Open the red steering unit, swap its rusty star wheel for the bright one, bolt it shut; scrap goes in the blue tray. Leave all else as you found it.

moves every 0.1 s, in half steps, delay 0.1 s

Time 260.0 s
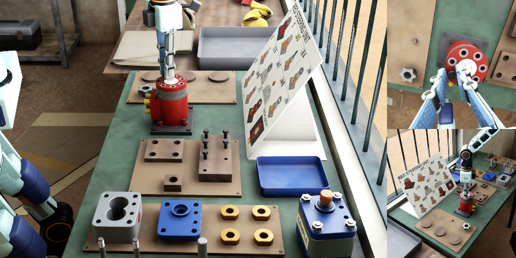C532 R479640546500600500524500403019e418511522

R499500499500522500500
R499500501500430500500
R499500507500388500500
R497500506500382500500
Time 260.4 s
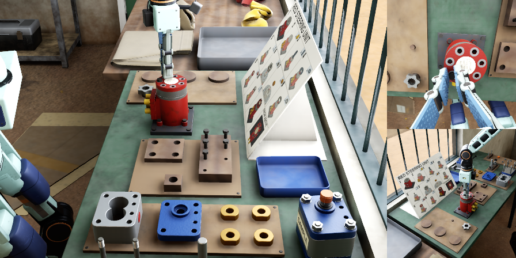C532 R479640546500600500550500413012e418511520

R496500504500382500495
R494500503501382501500
R494500503501382501500
R494500500500384500500
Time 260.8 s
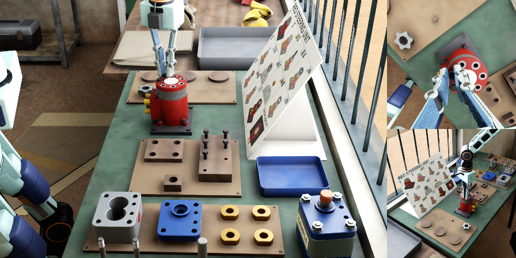C532 R478640547500600500599500484012e420511515

R493500499500382500500
R494500497500388500500
R497500497501430501500
R499500499501476501500
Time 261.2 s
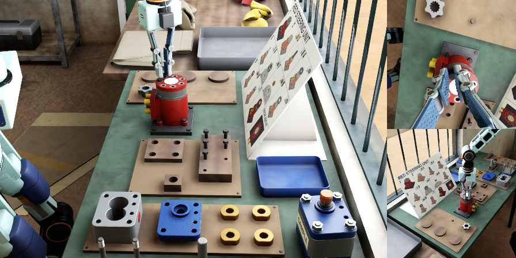C532 R477640547500600500584500555012e422511509

hold
hold
R503500500500550500510
R504500501500600500507
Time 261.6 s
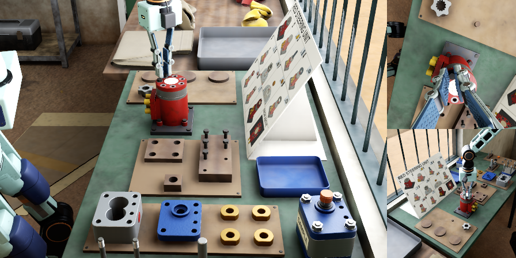C532 R477640547500600500594500533016e421511510

R507500501499618501500
R507500501499618501500
R507500498500618500500
R507500498499616499500
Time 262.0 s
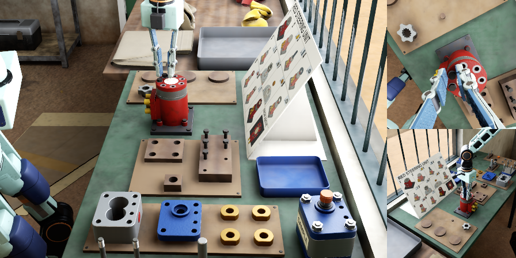C532 R478640547499600500591501458019e420511516

R506498497500620500500e485500533
R503500497500618500500
R503500494500618500500
R501500493500600500489
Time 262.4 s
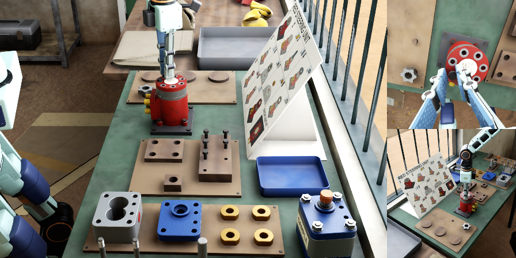C532 R479640546500600500513500401019e417511522

R500500497500520500500
R499500504500430500500
R497500506500390500500
R497500506500380500500
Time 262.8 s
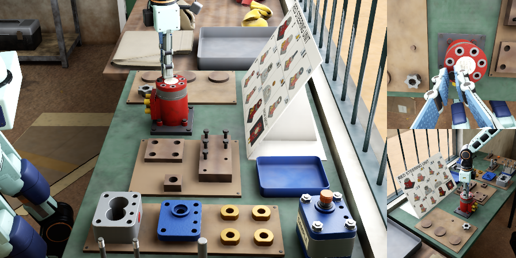C532 R479640546500600500549500413012e418511521

R496500504500382500495
R494500503500382500500
R493500502500380500500
R493500499500382500500
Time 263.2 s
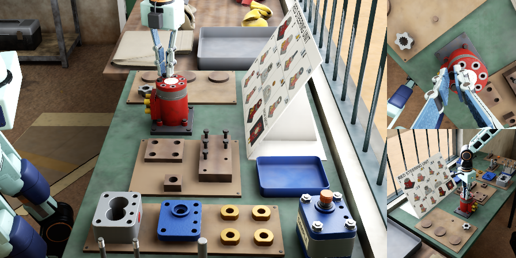C532 R478640547500600500600500495012e420511515

R494500497500382500500
R494500497500390500500
R497500497500432500500
R500500497500484500510
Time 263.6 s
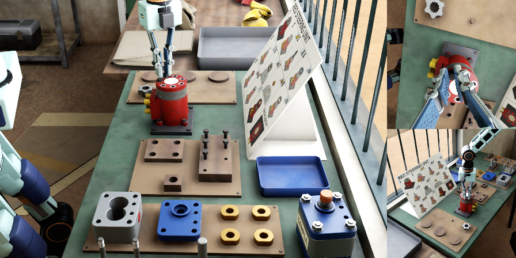C532 R476640547500600500583500555012e421511510

R503500500500546500507
R504500501500594500500
R506500503500616500500
R507500501500620500500
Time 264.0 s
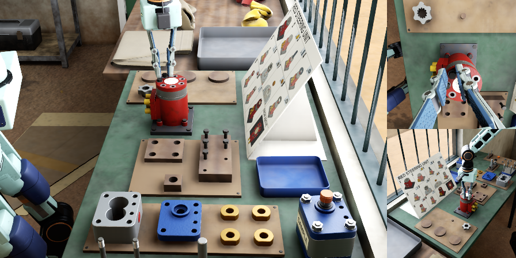C532 R478640547500600500600500490019e420511514

R508500500500618500500
R507500498500620500500
R503500497500618500500
R503500494500620500500
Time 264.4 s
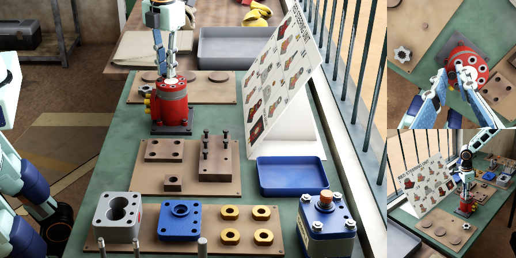C532 R479640546500600500554500416019e418511519

R503500494500620500500
R501500496500600500489
R500500500500520500500
R500500503500430500500
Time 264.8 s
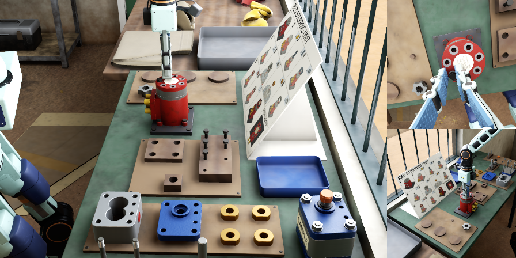C532 R479640546500600500518500402013e417511523

R497500506500388500500
R497500506500380500500
R496500504500382500495
R494500503500380500500
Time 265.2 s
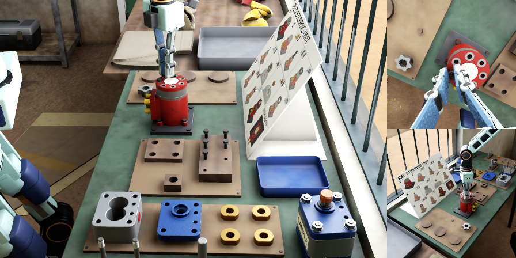C532 R478640547500600500582500443012e419511518

R493500502500380500500
R494500500501380501500
R494500497501380501500
R494500497500390500500
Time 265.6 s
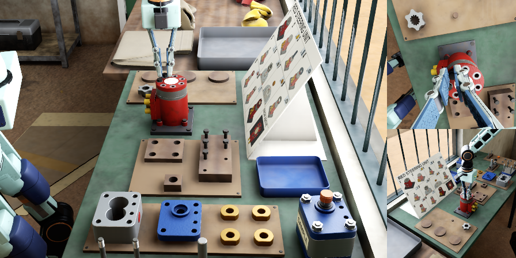C532 R477640547500600500596500528012e421511511

R497500497500432500500
R499500499500484500510
R503500500500546500507
R504500501500594500500
